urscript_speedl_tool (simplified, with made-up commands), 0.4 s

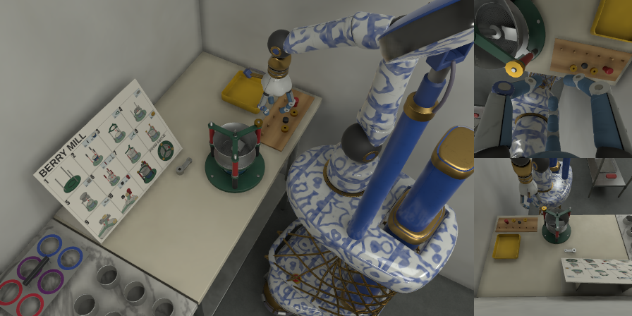R 121 1020 917, -1 100 0, 76 1 65, 40, tips 0 -28 147, 24 14 147, -24 14 146. Base. Camera 1222, 0 82 58, 100 -1 0

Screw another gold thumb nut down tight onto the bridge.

speedl(in_tool([0.004, 0.117, 0.163, 0.02, -0.01, -1.23]), a=5)
rq_move(184)
set_thumb([0.000, 0.000, 0.000])
set_index([0.000, 0.000, 0.000])
set_middle([0.000, 0.000, 0.000])
set_base([0.000, 0.000, 0.000])
